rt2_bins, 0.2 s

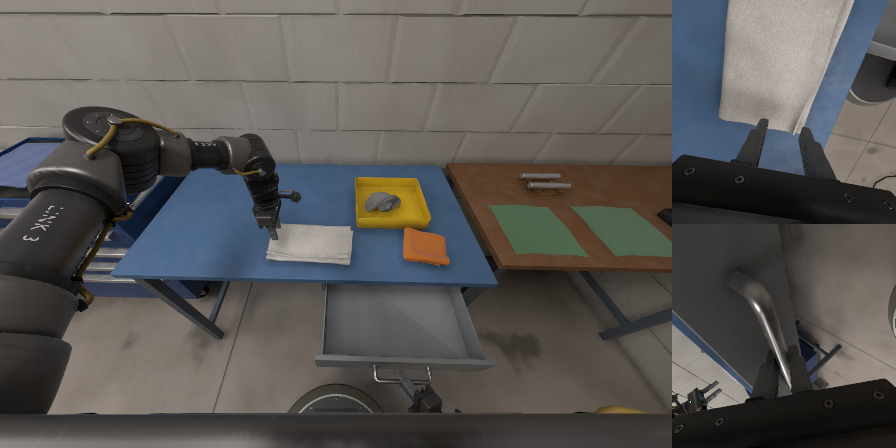R 229 -191 722, 77 41 -50, -55 1 -84, 14. L 609 198 949, -1 0 -100, -100 1 1, 40. Base. Head 0 48. Camera 129 0 1515, 67 0 -74, 0 -100 0

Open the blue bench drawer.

0 92 129 129 128 128 128 255 128 128 128 128 128 128 162 128 128 128 128 128
